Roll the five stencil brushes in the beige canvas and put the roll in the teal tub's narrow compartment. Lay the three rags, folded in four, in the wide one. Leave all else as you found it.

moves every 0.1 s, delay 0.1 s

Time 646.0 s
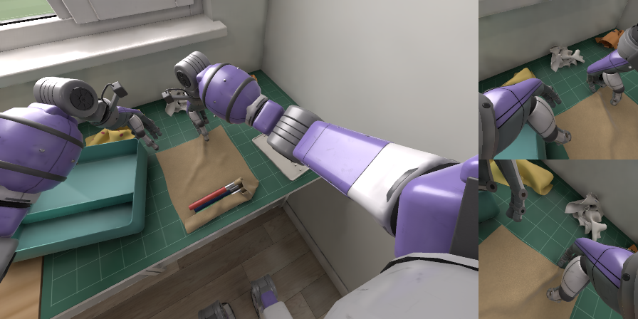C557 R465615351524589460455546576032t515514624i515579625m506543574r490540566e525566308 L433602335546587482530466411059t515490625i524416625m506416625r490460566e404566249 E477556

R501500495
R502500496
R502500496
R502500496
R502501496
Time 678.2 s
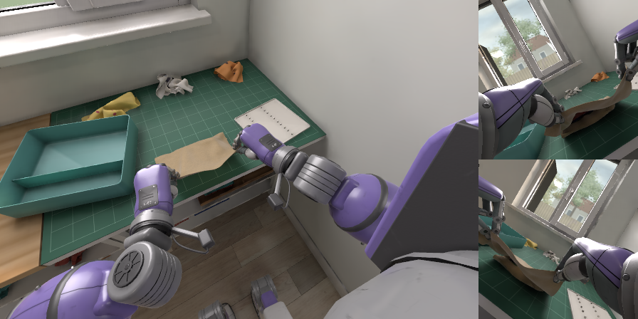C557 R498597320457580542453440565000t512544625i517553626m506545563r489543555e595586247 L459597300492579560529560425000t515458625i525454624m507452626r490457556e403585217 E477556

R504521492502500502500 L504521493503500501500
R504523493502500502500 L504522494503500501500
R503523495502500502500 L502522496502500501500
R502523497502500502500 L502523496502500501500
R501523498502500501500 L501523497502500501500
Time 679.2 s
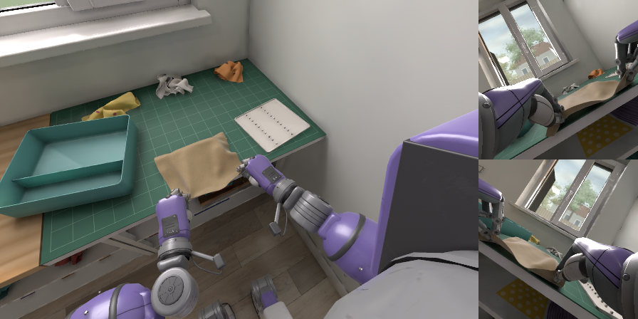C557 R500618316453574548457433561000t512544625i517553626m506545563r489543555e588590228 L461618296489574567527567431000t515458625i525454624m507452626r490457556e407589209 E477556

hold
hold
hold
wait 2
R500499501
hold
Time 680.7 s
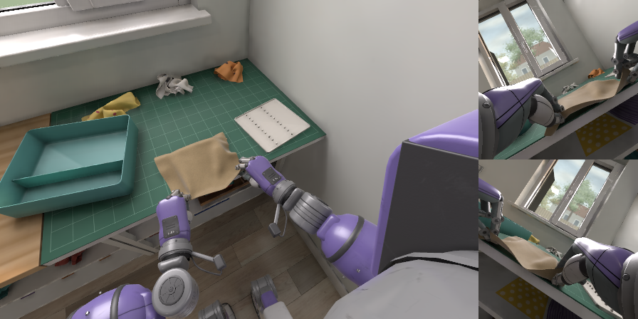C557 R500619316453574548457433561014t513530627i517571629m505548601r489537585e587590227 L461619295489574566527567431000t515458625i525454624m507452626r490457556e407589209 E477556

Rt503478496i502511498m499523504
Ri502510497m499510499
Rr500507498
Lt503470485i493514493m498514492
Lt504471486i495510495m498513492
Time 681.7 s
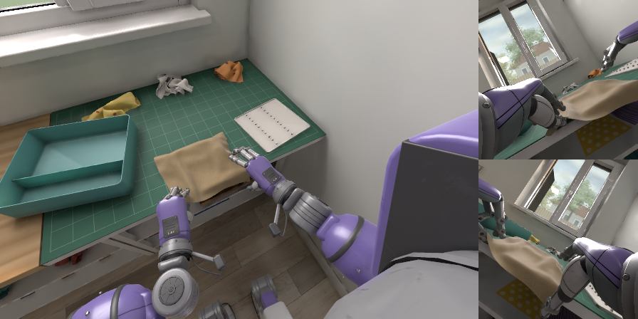C557 R500619316453574548457433561096t515488623i521602625m504606625r488607621e587590227 L461619295489574567527567431031t515474628i526427630m507430630r490462587e407589209 E477556

Lt500518496i497485496r500460508
Lm499491498r500485498
Lr500494499
hold
hold
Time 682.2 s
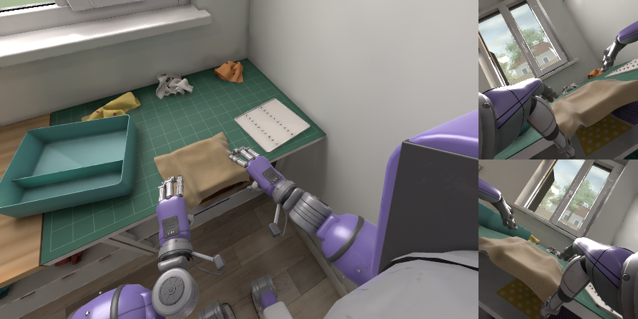C557 R500619316453574548457433561096t515488623i521602625m504606625r488607621e587590227 L461619295489574567527567431096t515512623i521395624m504395626r488397622e407589209 E477556

hold
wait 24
R498494501498500498500 L501493501497500499500
R496486503495500496500 L501486502494500497500
R494475504491499494500 L501476505490500496500
R492471506488500492500e517491555 L500472508487499495500e496495519
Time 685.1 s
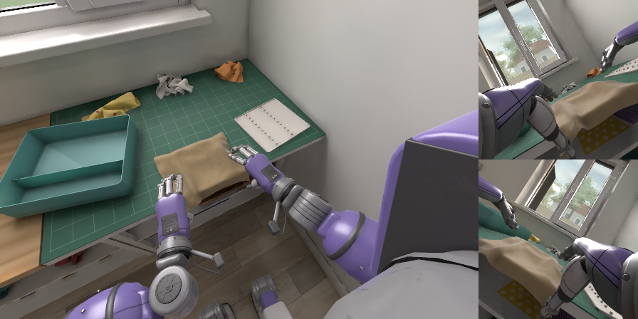C557 R500616316455577546455436563096t515488623i521602625m504606625r488607621e589590231 L461616296490577563528563428096t515512623i521394624m504394626r488394622e407589210 E477556

R488474509487500491500e505496561 L499473514486500494500
R483479514487500492500e490502561 L497478520486500493500
R478488519487501494500 L494487527487500493500
R475493523487501495500 L492493534488500493500
R471497527487501495500 L490497539489499493500
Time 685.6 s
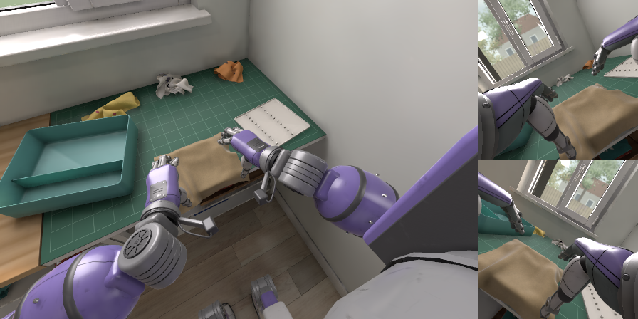C557 R493605321466590527449458575096t515488623i521602625m504606625r488607621e589589259 L461605303499590544534541416096t515513623i521394624m504394626r488394622e406586222 E477556

R470498529487501495500 L488499540489499493500e499488530
R472501528487502496500 L488502538489499493500e499487527
R474504527487502496500 L488504536489500492500e500487524
R478509525488501495500 L488510531489500492500e502490520
R482514522489500494500 L488515526489500493500
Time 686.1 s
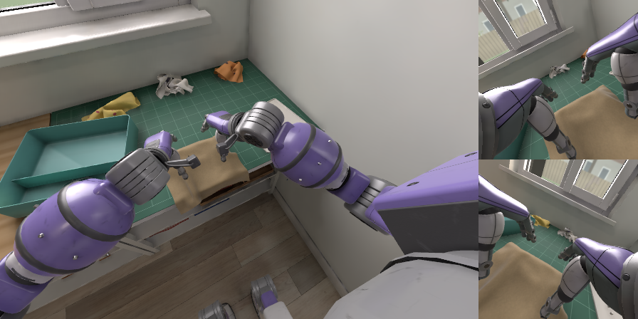C557 R479606335474596505448482584096t515488623i521602625m504607625r488607621e567591282 L456606323510597524539518410096t515513623i521394624m504394626r488394622e406580237 E477556

R488518517491500495500 L491519519492500495500
R493520512495500497500 L494520512495500497500
R497521506 L496521505
R499520502 L499520501
R500517500 L500517500
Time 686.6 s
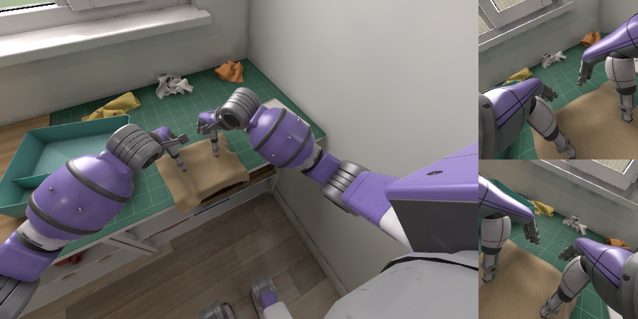C557 R473615342481598492448497585096t515488623i521602625m504607625r488607621e557590288 L452615331518598511540503408096t515513623i521394624m504394626r488394622e408579242 E477556

R500512500 L500511500
R500506500 L499506500
L500503499
hold
hold
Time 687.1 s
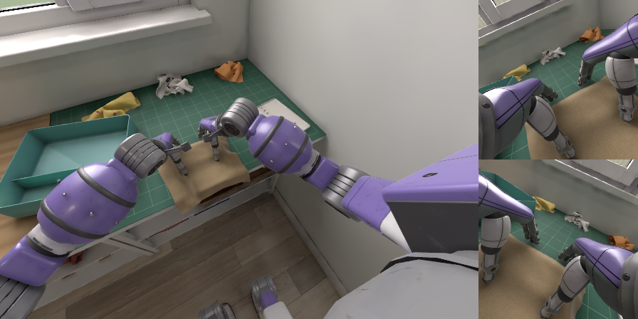C557 R473620342481598492448496585096t515488623i521602625m504607625r488607621e558591286 L452620331518598512540504408096t515513623i521394624m504394626r488394622e409581241 E477556

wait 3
Rt500510502i500498500m500495500r500495500 Lt500496501i500504501m500504499r500504500
Rt500511502i500497500 Lt500495501i500505501m500505499r500505500
Rm500495500r500495500 Lt500493501i500505501r500505500
Rt500505500i501502499m500495500r500495500 Lt500493500i500506500m500506500r500505500
Rt500504500i501504498m500495500r500494500 Lt500494501m500506501r500505500
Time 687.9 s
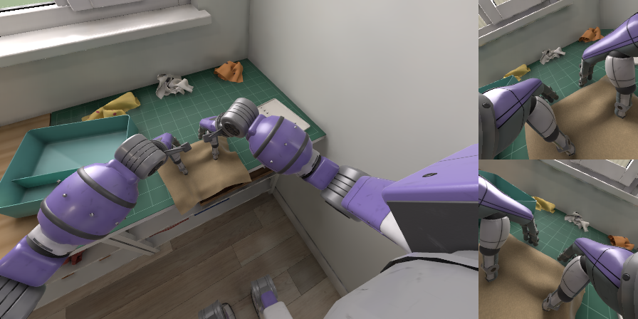C557 R473620342481598492448496585086t515497625i520595627m504602625r488602621e558591286 L452620331518598512540504408093t515507624i521400625m504398625r488398622e409581241 E477556

Rt500503500m500495500r500494500 Lt500494500i500504499m500506500r500505500
Rt500505500i500509498m499495500r500494500 Lt500494500i500505500m500505500r500505500
Rm499495500r500494500 Li500506500m499505500r500505500
Rt500504500m500495500r500494500 Lt500495500i500507500m499505500r500505500
Rt500504500m500495500r500494500 Lt500495500i500505500m500505500r500505500
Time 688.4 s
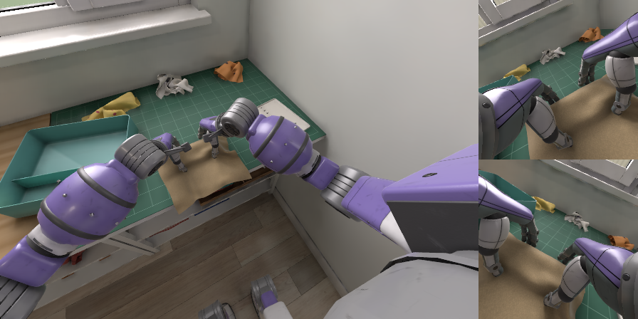C557 R473620342481598492448496585078t515503625i521600626m504594625r488592621e558591286 L452620331518598512540504408075t515497624i521408625m504407625r488406622e409581241 E477556

Rt500504500m500495500r500495500 Lt500495500i500506500m500505500r500505500
Rt500504500m500495500r500495500 Lt500495500i500506500m500505500r500505500
Rt500504500m500495500r500495500 Lt500495500m500505500r500505500
Rt500504500m500495500r500495500 Lt500495500i500506500m500505500r500505500
Rt500504500m500495500r500495500 Lm500505500r500505500
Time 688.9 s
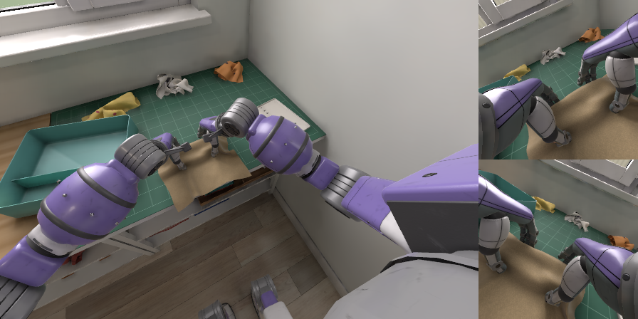C557 R473620342481598492448496585071t515508624i521602625m504586625r488584621e558591286 L452620331518598512540504408061t515492624i521416625m504415625r488414622e409581241 E477556

Rm500495500r500495500 Lt500495500m500505500r500505500
Rm500495500r500495500 Lt500499500i500505500m500505500r500505500
Rt500499500m500495500r500495500 Lt500499500i500505500m500505500r500505500
Rm500494500r500495500 Lt500499500i500505500m500505500r500505500
Rr500495500 Lt500499500i500505500m500505500r500505500
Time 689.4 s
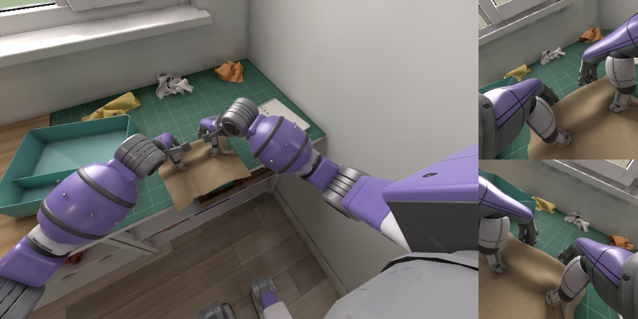C557 R473620342481598493448496585070t515506624i521602625m504581626r488580622e558591286 L452620331518598512540504408059t515494624i521419625m504419626r488420622e409581241 E477556

Rt500501500m500494499r500495500 Li500505500m500506500r500505500
Rt500501500m500494499r500495500 Li500505500r500505500
Rm500494499r500495500 Lt500497500i500505500m500506499r500506500
Rr500495500 Lt500497500i500505500m500506499
Rt499502500m500494499r500494500 Li500505500m500506499r500506500
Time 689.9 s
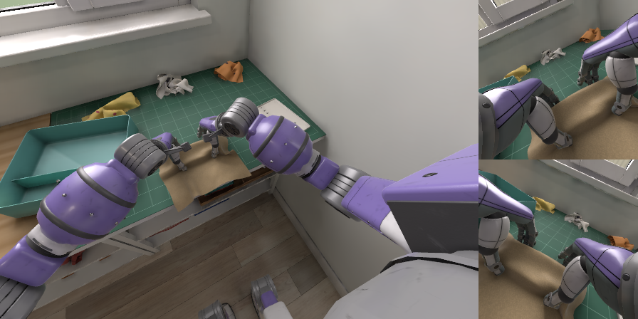C557 R473620343481598493448496585072t516502624i521602625m504577625r488575622e558591286 L452620331517598512540504408059t515497624i521423626m504423626r488424622e409581241 E477556

Rm500495500 Li500506500m500506500r500506499
Rm500495500r500494499 Lr500506499
Rm500498500r500498499 Lt499496501i500502500m500503500r500503499
Rt500507501i500498501m500500499r500513500 Lt500492500i500503499m500502499r500501500
R500500500t501511500i500496501m500499499r500513500 Lt500488500i500506499m500503499
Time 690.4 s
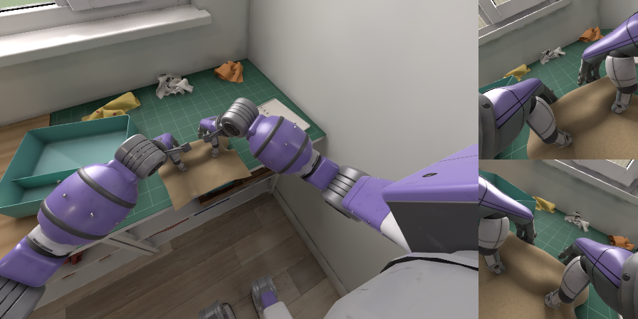C557 R473620342481598492448496585068t515504624i521602625m504571625r487569621e558591286 L452621331517598512540504408051t515495624i521429626m504429626r487431621e409581240 E477556

Rt501514500i500494502m500497499 Lt500485499i500508498m500504499
Ri500495501m500496499r500501500 Lt500487499i500508499m500505499r500501500
Rt500510499i500494500m500495499r500498500 Lt500488499i500508499
L500502500t500492500i500506500
Ri500501499
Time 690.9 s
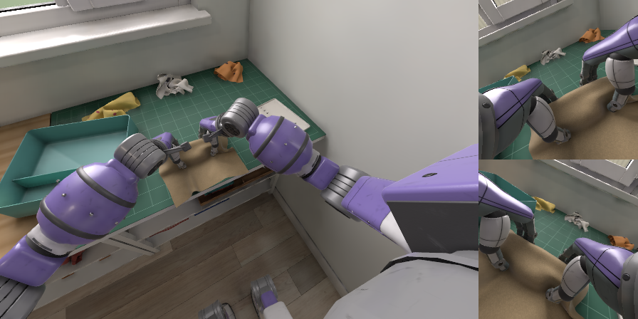C557 R473620342481598492448496585054t516512624i521591628m504572625r487581622e558591287 L452620331518598512540504408041t516488624i521432625m504431625r488432621e409581241 E477556

Ri500503498r500498500 Lt500492500i499506499m500504500
Rt499503500i500506498m500496500r500499500 Lt500491499i499507499m500505500
Ri500506498r500499500
Ri500506498m500495500r500499500 Lt500490499
Rt500506500i501504498 Lm501505499
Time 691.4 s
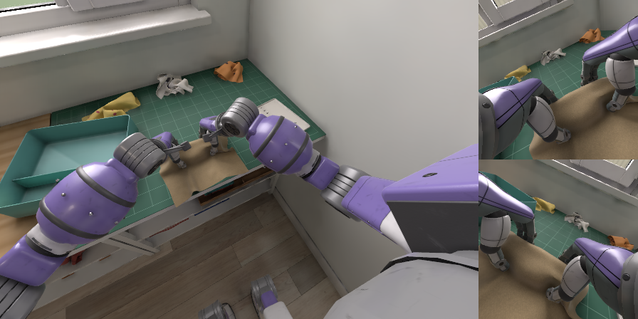C557 R473620343481598493448496585052t516513624i520589628m504571625r488579622e558591287 L452620331518598512540504408040t516488624i521433626m503433626r488432621e409581241 E477556

Rt500507499i501503498m500495499r500499500 Li500507498
Rt499505500i500504498r500499500
Ri500503498
Rt499506500i500501499m500494499r500499500 Li500506499
Rr500499500
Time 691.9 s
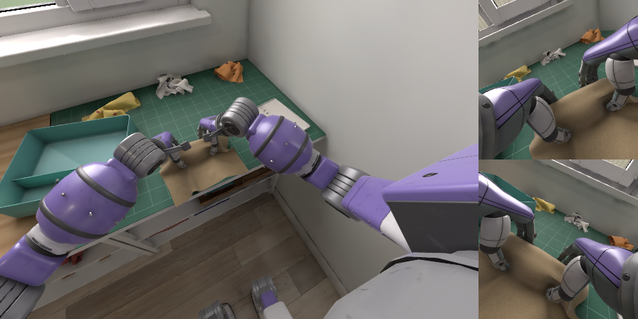C557 R473620343481598493448496585054t516513624i521593627m504570625r488577622e558591287 L452619331518598512540504408039t516488624i521434625m504434626r488432621e409581241 E477556

Rt500508499i500499500
Rt500507499r500499500
Lt499489499
Rr500499500
Rt499506500m501494499r500499500
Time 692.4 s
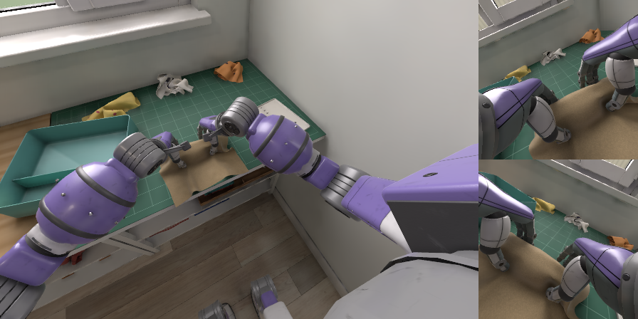C557 R473619343481598493448496585052t516514624i521592626m504569625r488576622e558591287 L452619331518598512540504408039t516488624i521434626m504433626r488432621e409581241 E477556

hold
Rr500499500
hold
hold
hold
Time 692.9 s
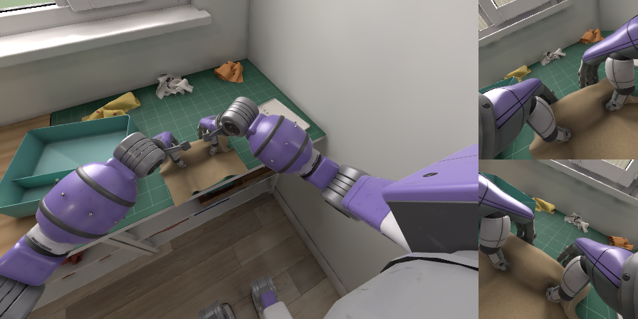C557 R473619343481598493448496585052t516513624i521592626m504569625r488575622e558591287 L452619331518598512540504408038t516487624i521435626m504434626r488432621e409581241 E477556

hold
Lm500505499
hold
hold
hold
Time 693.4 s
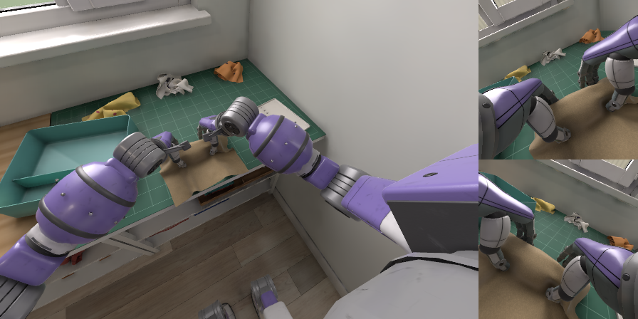C557 R473619343481598493448496585052t516513624i521592626m504569625r488575622e558591287 L452619331518598512540504408038t516487624i521435626m504434626r488432621e409581241 E477556

Li500506499
hold
hold
hold
hold
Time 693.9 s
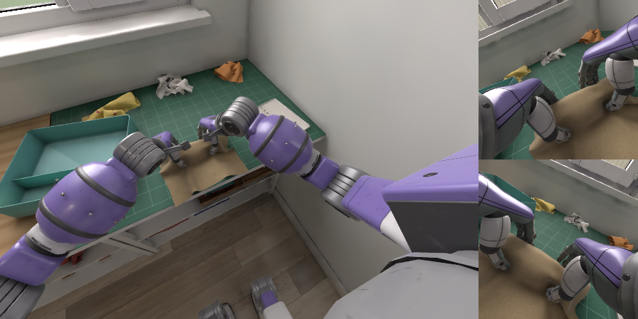C557 R473619343481598493448496585052t516513624i521592626m504569625r488575622e558591287 L452619331518598512540504408037t516487624i521435626m504434626r488432621e409581241 E477556

hold
hold
hold
hold
hold
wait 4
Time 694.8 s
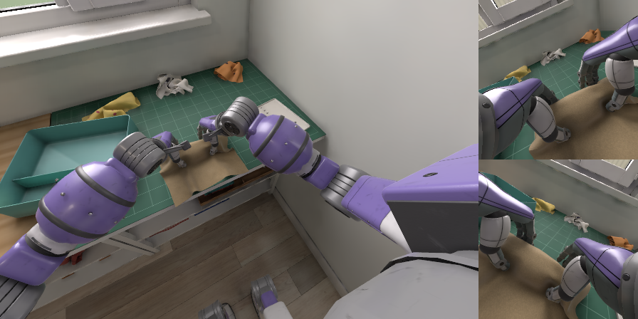C557 R473619343481598493448496585052t516513624i521592626m504569625r488575622e558591287 L452619331518598512540504408036t516487624i521436626m504435626r488432621e409581241 E477556

Ri500499500 Lt499490500i499505499
hold
Lt499490499m500505499
Rr500499500 Lt499489499
Li500505499
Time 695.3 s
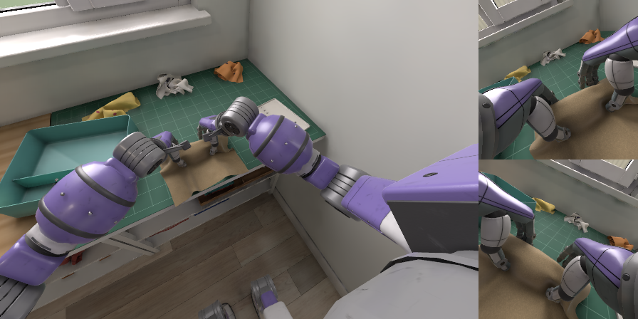C557 R473619343481598493448496585052t516514624i521591626m504569625r488575622e558591287 L452619331518598512540504408035t517486625i521437626m504435626r488432621e409581241 E477556

hold
hold
hold
hold
hold
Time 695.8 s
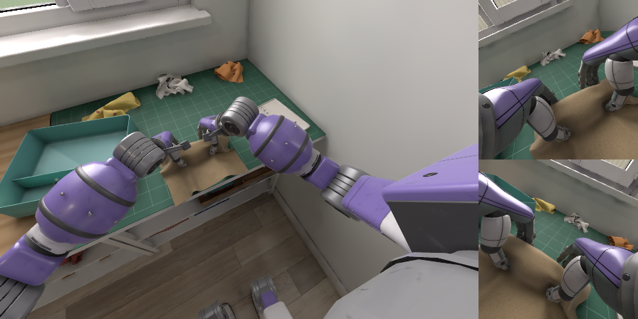C557 R473619343481598493448496585052t516514624i521591626m504569625r488574622e558591287 L452619331518598512540504408035t517486625i521437626m504435626r488432621e409581241 E477556

hold
Li500506499
hold
Li500506498m500506498
Lt499489499
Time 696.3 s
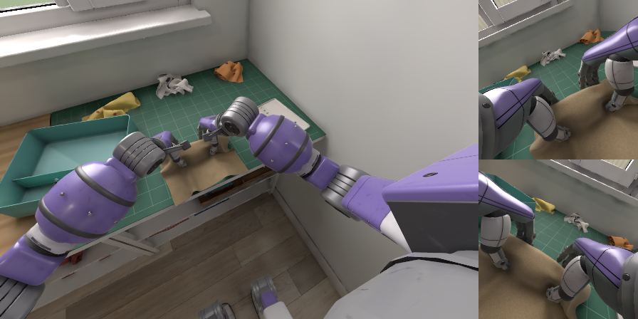C557 R473619343481598493448496585052t516514624i521591626m504569625r488574622e558591287 L452619332518598512540504408035t517486625i521437626m504435626r488432621e409581241 E477556

hold
hold
hold
R501505500502500501500r500501500 L500507499502500502500
R501505499505500503500t499503500m499500500r500504500 L500507499504500503500t498493500i500499500m500499500r500496501
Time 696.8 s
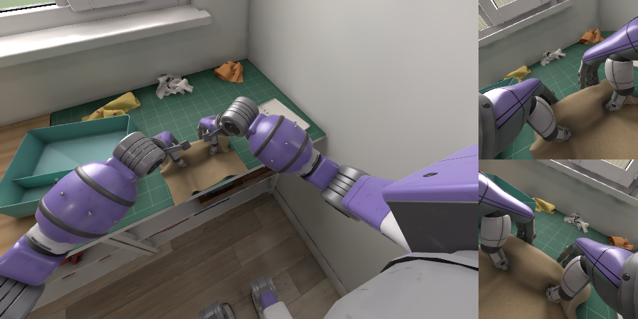C557 R473619343480598493448496585052t516513624i521591626m504569625r488574622e558591287 L452619332518598512540504408035t517486625i521437626m504435626r488432621e409581241 E477556

Rt499496500i500499499m499511500r500511500 L500507498504500503500t498503500i500485501m500486500r500487501
Rt499491500m500514500r500514500 Lt498510500i500476500m500481500r500480500
Rt499490500m500518500r500512500 Lt498511500i499476499m500483500
Lt498510499m500486499r500490499
Rt499495500 Lt498509499i500494499m500492499
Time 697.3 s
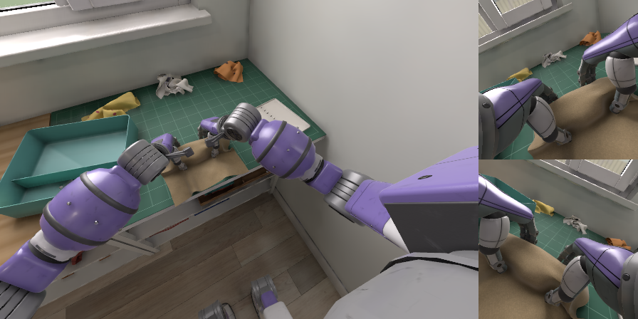C557 R473620342478598497448491585068t515506625i521590625m504586626r488589622e559592284 L452620331515597517539510409064t516493625i521412626m504416626r487412622e410582239 E477556

Rt499496499 Li500499500r500498500
L500501500t499505499r500499500
hold
Rt500501500
Lt499502500
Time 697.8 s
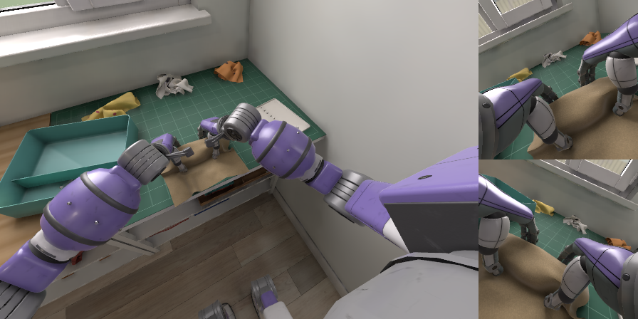C557 R473620342478598497448491585074t515501624i521590625m504590626r488590622e559592284 L452620331515597517539510409075t515499624i521409625m504409625r487409622e409582239 E477556

Rt500496501i500506500m500506500r500506500 Lt500508500i500495500m500494500r500494500
R501500499t500490500i500511500m500511499r500511500 L501501498t500514499i500489500m500489500r500488500
R502501497t501486499i500512500m500515500r500512500 L502501496t500518496i500486499m500485500r500485500
R503501495t501489498r500508500 L503501495t500516495m500490500
R504500494t500492498i500505499r500506500 L504501494t500510495e498499499
R504500494t500495498 L504500494t500499501
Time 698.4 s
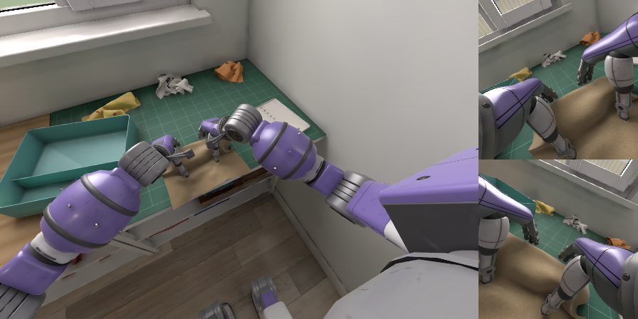C557 R474621341478598497448491585096t515490624i521603625m504605626r488603622e560592284 L453621330515597517539510409096t515516621i521395625m504395625r487394622e410583238 E477556

R504500494t500499500 L503499494t500494503
R504501494t500502501 L503500494t501493503
R503501494 L503501495t500496502
R502500496 L503501496
R501500498
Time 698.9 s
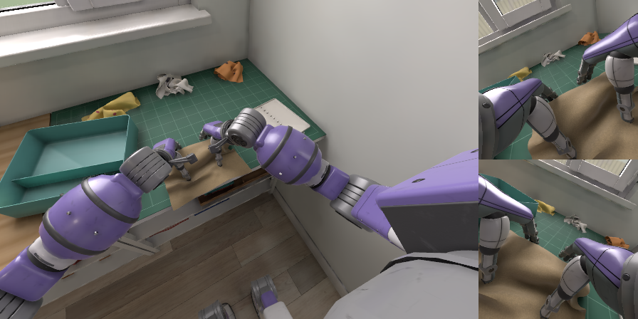C557 R476620338478598497448491585096t515488623i521606624m504606626r487607622e563593281 L454621327515597517539510409096t515513623i521396625m504394625r487393622e409583237 E477556

hold
R500501499 L500500499
hold
hold
R500500500
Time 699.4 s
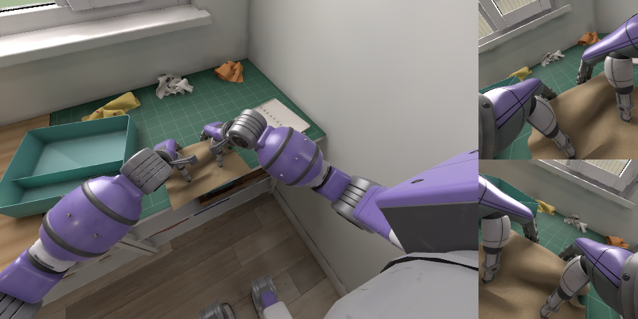C557 R476621337478598497448491585096t515488623i521606624m504606626r487607622e563593281 L455621326515597517539510409096t515512623i521396625m504394625r487393622e409583237 E477556

hold
R499498501
R498497503
R496496507
R494497511
R492498513
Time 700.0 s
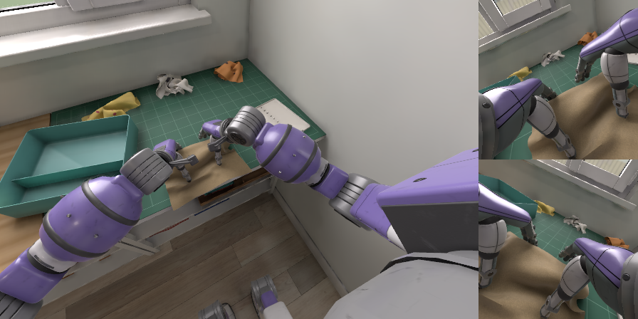C557 R475619339478598497448491585096t515488623i521606624m504606626r487607622e562593282 L455620326515597517539510409096t515512623i521396625m504394625r487393622e409583237 E477556

R492500513
R495502509
R498505504
R500505500
R502503497
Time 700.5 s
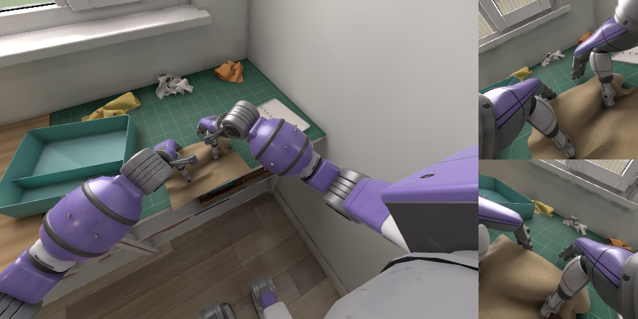C557 R472620344478598497448491585096t515488623i521606624m504606626r487607622e558592285 L455621326515597517539510409096t515512623i521396625m504394625r487393622e409583237 E477556

R503502495
R504501494
R504501493
R504501493
R504501493
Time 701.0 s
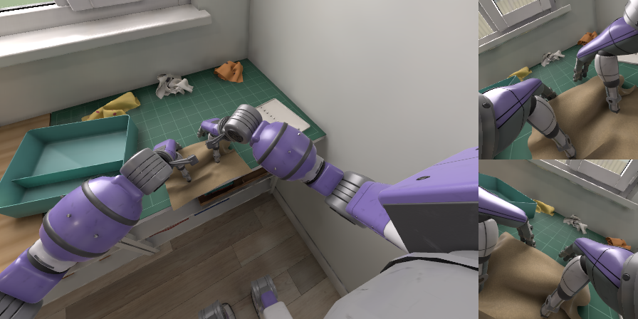C557 R474621341478598497448491585096t515489623i521606624m504606626r487607622e560593284 L455621326515597517539510409096t515512623i521396625m504394625r487393622e409583237 E477556

R504501493t500498499
R504501493t500497499
R504501493
R504501494
R503501496
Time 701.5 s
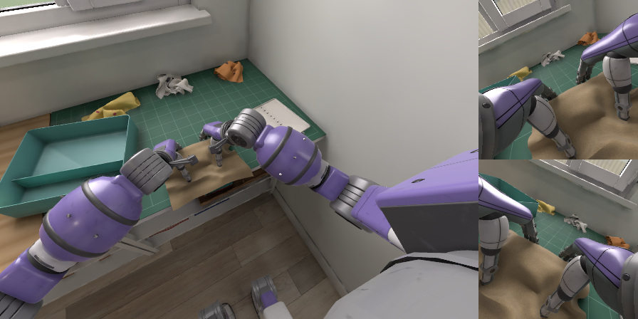C557 R476621338478598497448491585096t515488623i521606624m504606626r487607622e562593281 L455621326515597517539510409096t515512623i521396625m504394625r487393622e409583237 E477556

Rt499498499
hold
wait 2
Rt499498499
hold
Rt499499499
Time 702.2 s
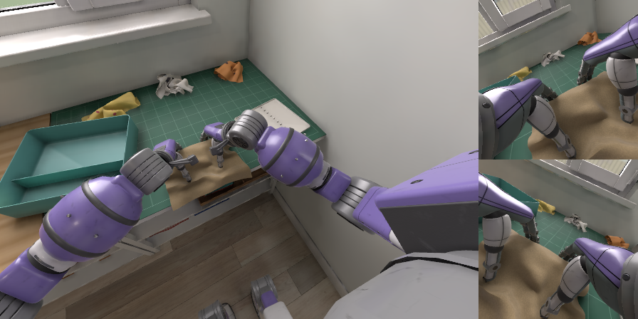C557 R476621337478598497448491585096t516488623i521606624m504606626r487607622e563593281 L455621326515597517539510409096t515512623i521396625m504394625r487393622e409583237 E477556

Rt499500499
Rt499501500
Rt499503501
Rt500504501
Rt500505501
hold
Rt499503501
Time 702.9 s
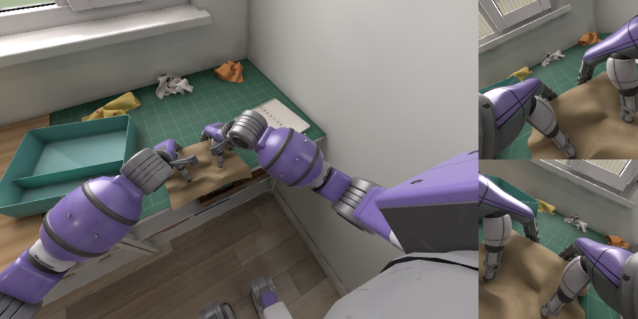C557 R476621337478598497448491585096t516490622i521606624m504606626r487607622e563593281 L455621326515597517539510409096t515512623i521396625m504394625r487393622e409583237 E477556

hold
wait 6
R499499501t499512502i500495501m500495499r500495500 L500499501t500492502i500505501m500505500r500505500
R499497501t500511501i500490501m500489499r500490500 L499497501499500500500t500487502i500511501m500510500r500511500
R499494502500500500500t500509501i500488501m500489500r500489500 L499495502t500487501i500510500m500512500r500512500
R499492502499500500500t500503500i500495500m500495500r500491500 L499493502499500499500i500506499m500505500r500504500
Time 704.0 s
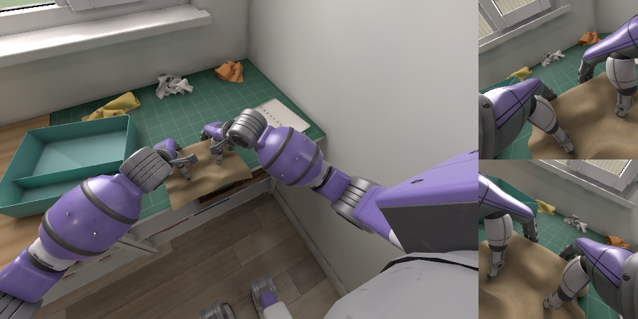C557 R476620337478598497448491585083t515500624i521598625m504598625r488599622e563593281 L454620326515598516539509409086t515504625i521405627m504401625r487401622e409583237 E477556

R498492503499500499500t500501500i500495500m500495500r500496500 L499492502499500499500i500500499m500505500r500505500
R498493503499500499500t500512501i500495501m500497500r500495500 L498493502498500499500t500503500i500501500m500502500r500506500
R497494504498500499500t500501500i500498500m500498500r500499500 L498495504498500499500t500489501i500510501m500507500r500507500
R497496505498500499500t500498500m500498500 L497497505498500499500t500501499i500501500m500502500r500501500
R496498506498500499500m500499500 L497498506498500499500t500504498r500498500
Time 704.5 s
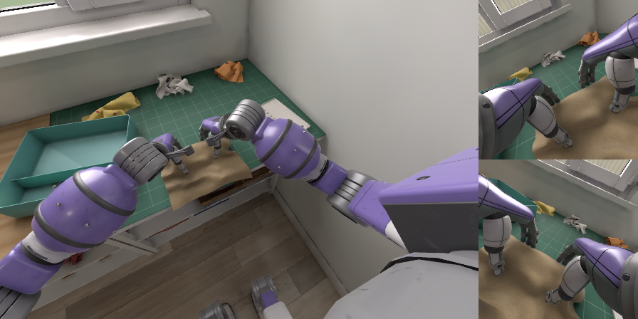C557 R475616339479598494448494585070t515507625i521591626m504593625r488592622e561592284 L454617328516598513540506408068t515494627i521413626m504410625r487411622e408581239 E477556

R497500506498500499500 L497499506498500499500t500508498
R497501505498500499500 L498501505t500502499m500501500r500499500
R498503504 L498503503499500499500t501488501i500507500m500504500r500506500
R499505502 L499505502t500499500i500499500m500499500r500499500
R500507501 L499507501t500501500i500498500r500498500
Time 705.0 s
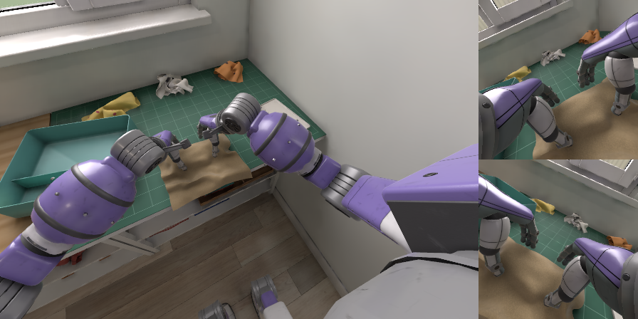C557 R474617341481598491448497585074t515502625i521592625m504592625r488592622e558591287 L453617330518598511540503408067t515494625i521413626m504411625r487411622e409580241 E477556

R500508500 L500508500
R500508500 L500508499r500499500
R500506500 L500506500
R500505499 L500505500
hold
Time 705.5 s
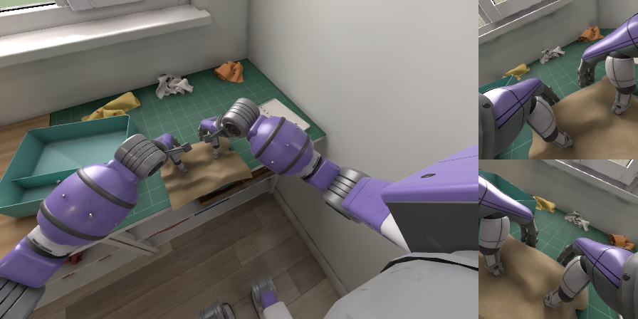C557 R474620341481598492448497585074t515502625i521592625m504592625r488592622e558592286 L452620330518598511540503408074t515498625i521409626m504409625r487408622e409581240 E477556

R500501500
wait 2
Ri500499500m500499500 Lt500501500m500501500r500501500
Rt500504500i500495500m500495500r500496500 Lt500498500i500504500m500505500r500504500
hold
Rt500504500i500495500m500495500r500496500 Lm500505500r500504500
Rt500504500i500495500m500495500r500496500 Lt500498500i500504500m500505500r500505500
